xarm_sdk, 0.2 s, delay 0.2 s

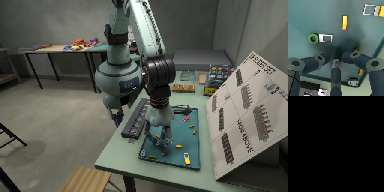R 564 -155 36, 0 0 -100, 43 -90 0, 22, tips 0 -19 147, 17 9 147, -17 10 146. Base. Camera 878 -403 433, -75 46 -48, 56 82 -8
arm.set_servo_cartesian([564.1, -155.1, 35.7, -179.8, 0.1, 25.6])
arm.set_gripper_position(131)
arm.move_thumb(0.0, -18.7, 147.0)
arm.move_index(16.5, 9.5, 146.9)
arm.move_middle(-16.6, 9.5, 146.4)
base.move(0.0, 0.0, 0.0)

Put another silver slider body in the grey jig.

arm.set_servo_cartesian([553.5, -170.3, 37.8, -179.8, 0.1, 22.9])
arm.set_gripper_position(133)
arm.move_thumb(0.0, -18.5, 147.0)
arm.move_index(16.7, 9.6, 147.0)
arm.move_middle(-16.7, 10.0, 146.4)
base.move(-0.1, 0.1, 0.0)
